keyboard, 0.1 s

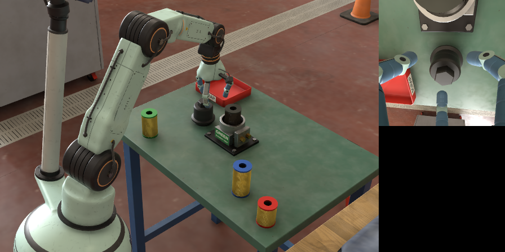R 80 1002 1593, 6 99 10, -98 7 -16, 76, tips 0 -46 146, 40 23 146, -40 23 146. Base. Camera 1131, 0 58 82, 100 0 0

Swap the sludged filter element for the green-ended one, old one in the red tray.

> d8 r7 s10 i2 e4 l1
